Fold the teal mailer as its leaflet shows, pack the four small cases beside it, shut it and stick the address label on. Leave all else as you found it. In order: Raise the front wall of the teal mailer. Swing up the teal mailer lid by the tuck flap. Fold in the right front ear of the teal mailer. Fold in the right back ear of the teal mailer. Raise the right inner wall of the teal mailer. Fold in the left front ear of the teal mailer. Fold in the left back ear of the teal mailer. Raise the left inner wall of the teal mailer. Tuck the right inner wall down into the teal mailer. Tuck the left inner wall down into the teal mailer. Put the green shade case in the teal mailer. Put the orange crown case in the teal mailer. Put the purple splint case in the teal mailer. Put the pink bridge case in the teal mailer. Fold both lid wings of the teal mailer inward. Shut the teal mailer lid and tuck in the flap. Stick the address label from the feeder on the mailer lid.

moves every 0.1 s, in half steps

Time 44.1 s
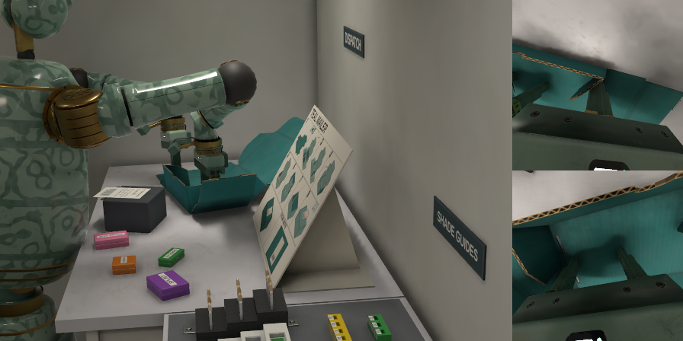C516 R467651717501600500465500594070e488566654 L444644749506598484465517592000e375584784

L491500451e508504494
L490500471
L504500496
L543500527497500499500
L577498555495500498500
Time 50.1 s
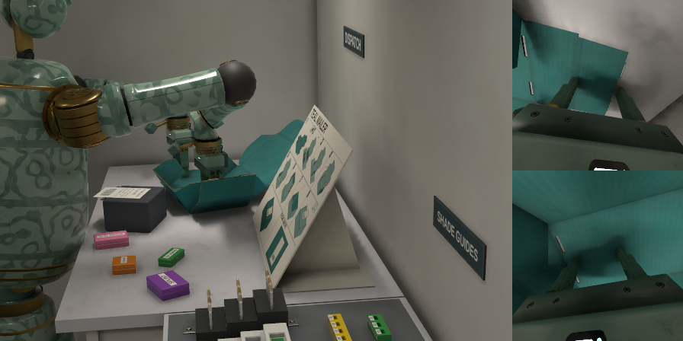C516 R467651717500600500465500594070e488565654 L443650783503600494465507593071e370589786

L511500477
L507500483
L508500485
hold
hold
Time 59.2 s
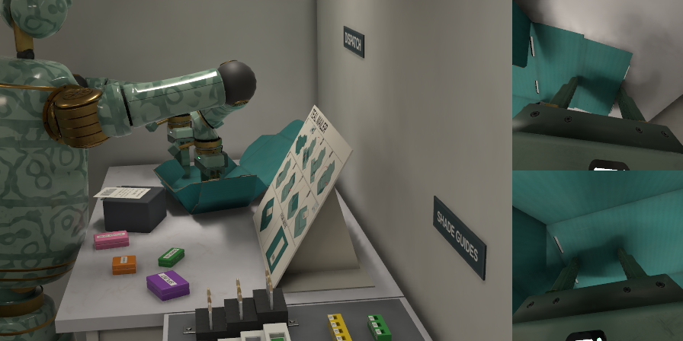C516 R467651717500600500465500594070e488565654 L444647780503600494465507593071e371588786

L512456471
L516448461
L519450457
L513470469
L507492487
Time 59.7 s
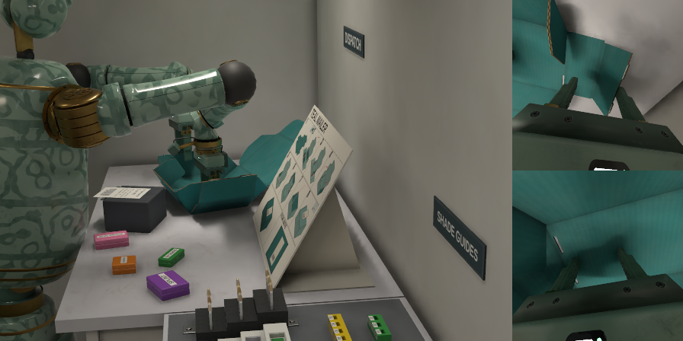C516 R467651717500600500465500594070e488565654 L447636773503600494465507593071e374580785

hold
hold
L497504508489500496460
L495506516480500492460
L496504511484500495460
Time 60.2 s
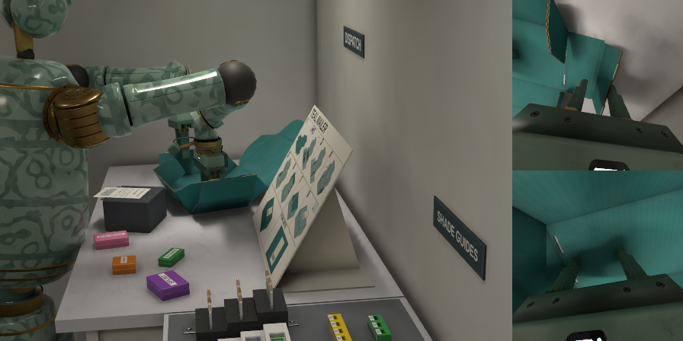C516 R467651717500600500465500594070e488565654 L446636774506599486465515593031e371582786

L501498502495500498469
L505476493503500501500
L508456485508500503500
L512448471512500505500
L517448462512500505500
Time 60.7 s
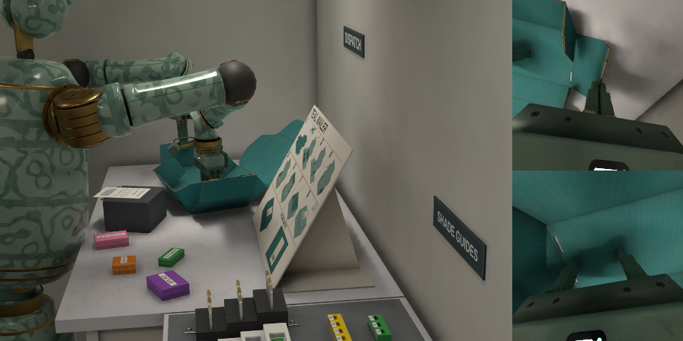C516 R467651717500600500465500594070e488565654 L447628771504599489465512593002e373577785

L520456452512500505500
L524466445511502504500
L524478445510502502500
L521488453507500501500
L513496473
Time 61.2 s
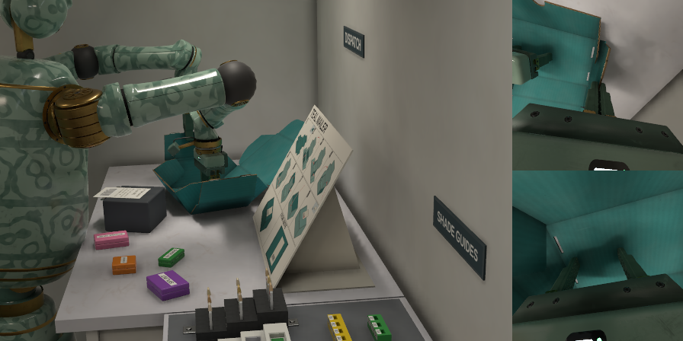C516 R467651717500600500465500594070e488565654 L452619758500600499464500593002e383567777

L506500490
hold
L502502499499500498500
L503500501499500498540
L502488504499502498540
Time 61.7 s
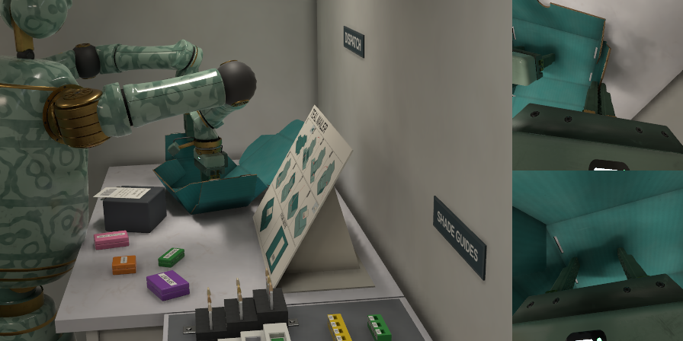C516 R467651717500600500465500594070e488565654 L453619756500600500464499593017e384567776

L501476506499506498540
L503470505500528500540
L504470503500554500540
L505484502498566501528
L508500503499568503500
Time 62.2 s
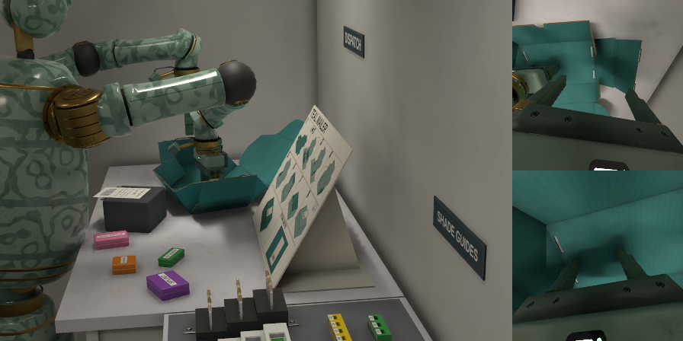C516 R467651717500600500465500594070e488565654 L453612757500600500499500600110e384566776

L510508502501568502500
L507510501500568500500
L506514504500566500500
L507520505500566500500
L507526505500568500500
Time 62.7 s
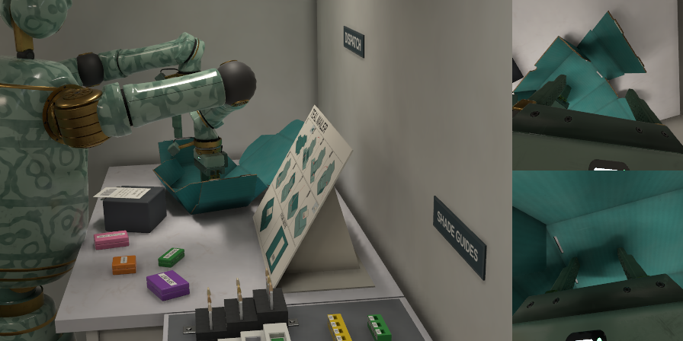C516 R467651717500600500465500594070e488565654 L455615757500600500560500580110e386574775

L506528504500568500500
L504530504501566502500
L505528506501562502500
L504518504500538500500
L501506502500512500500
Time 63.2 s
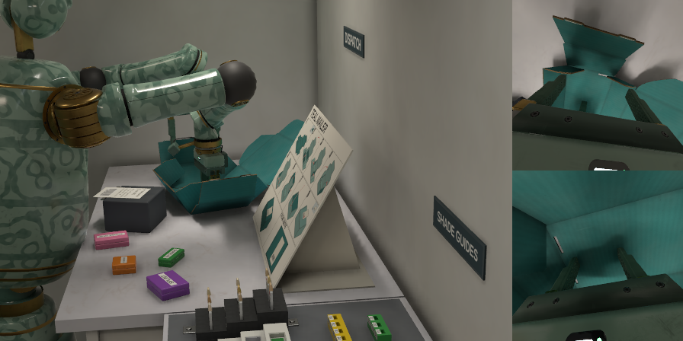C516 R467651717500600500465500594070e488565654 L456622758500600500593500538110e387583774

L501502502500502500500
hold
hold
L512508505499498503500
L521516510498500505500
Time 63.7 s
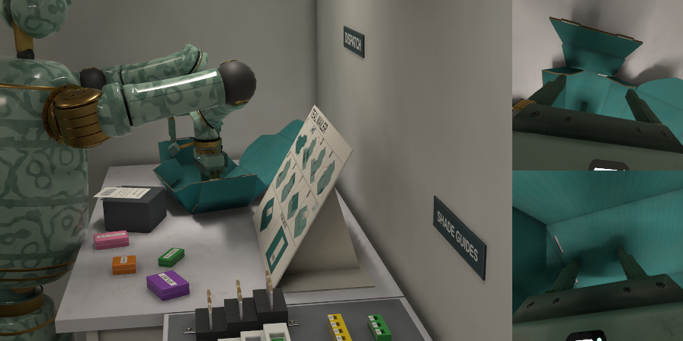C516 R467651717500600500465500594070e488565654 L456622759500600500594500535110e388583773

L520526508
L514532506497500504500
L507528505496498509500
L501522502495498516500
L489514496
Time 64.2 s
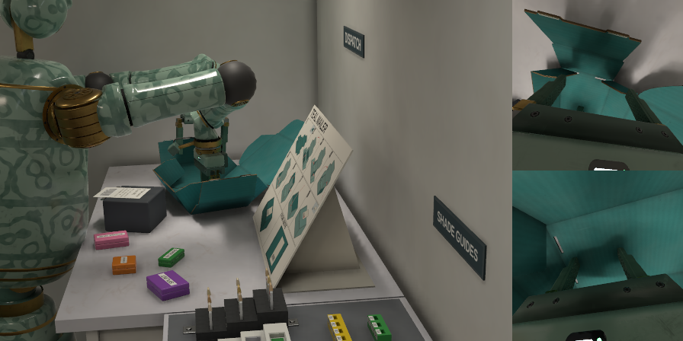C516 R467651717500600500465500594070e488565654 L460629760491600496593510536110e393585766

L477510489498500505500
L467512488
L468514489
L480518492501502497500
L494522496503502492500e479532515
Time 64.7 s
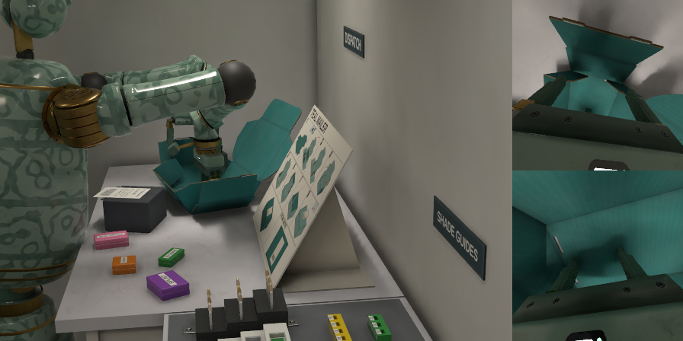C516 R467651717501600500465500594070e488566654 L453630758493600498593507536109e387587773

L499520498502500495500
hold
hold
L499524494499502503460
L502532490500502500460
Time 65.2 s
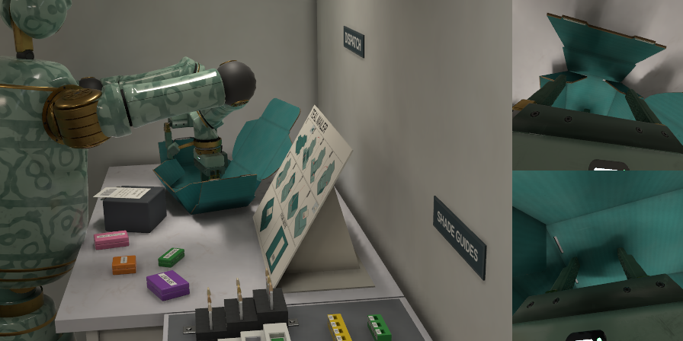C516 R467651717501600500465500594070e488566654 L453631758499600500593500536107e385590775

L500532491498500501461
L500524496497500504500
hold
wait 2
L502520499
hold
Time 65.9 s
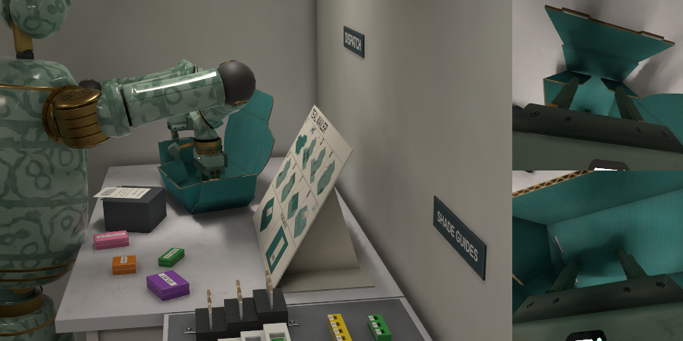C516 R467651717501600500465500594070e488566654 L453632757500600500593500536067e385591775

hold
R501466493501498502475
R502414490
R504382491e491424469
R508382485e488428463
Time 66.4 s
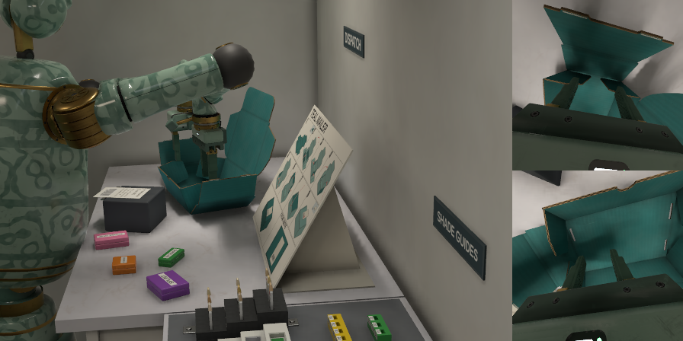C516 R467632715501600501464500593045e487556649 L453632757500600500593500536068e385591775

R522400460504498503500
R536424430507498505500
R546448409509500504500
R549472401509500504500
R548498395509500504500
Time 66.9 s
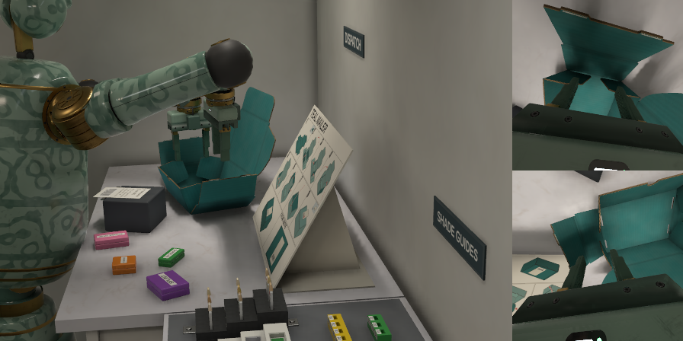C516 R476616696498600508464492593045e487550620 L453632757501600500593499536067e385591775

R547516389506500504500
R548524386506500504500
R544522397506500504500
R527516435
hold
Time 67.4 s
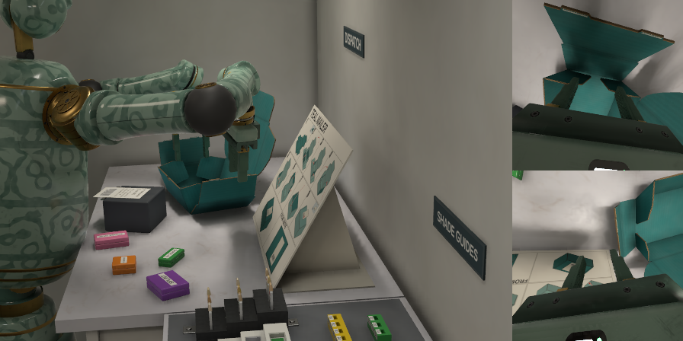C516 R487621669494599515464484592045e479566589 L453632756500600500593499536067e385591775

hold
R503502501
hold
R503506501503500501500
R504534500514500506500
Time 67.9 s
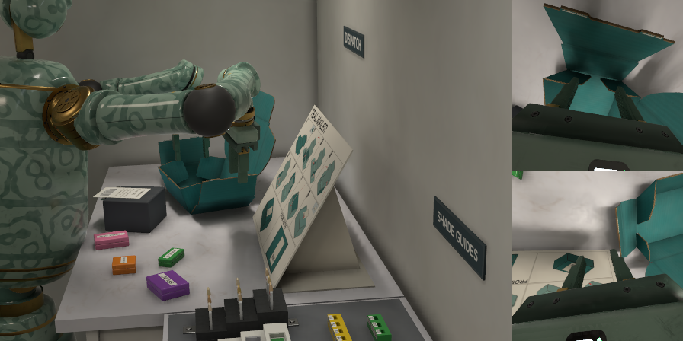C516 R487621669495599515464484592045e479566589 L453632756501600500593499536067e385591775

R504566503526500511500
R493586526535500516500
R484586553539500516500
R481552559534500514500
R481512555527500509500
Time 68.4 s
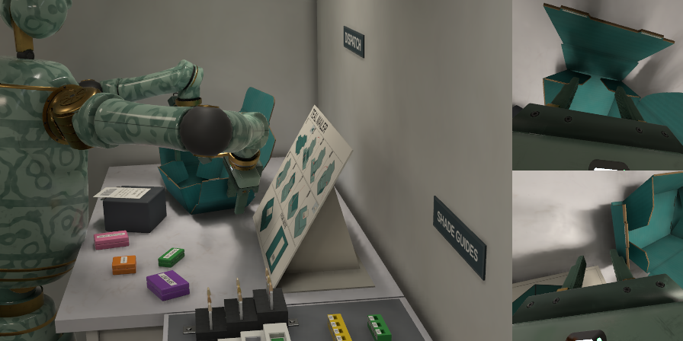C516 R484640677482588544468453582045e477574585 L453632756501600500593499536067e385591775

R481490555524500508500
R477482556523500511500
R478484558518500509500
R482488552513500504500
R489494532508500503500
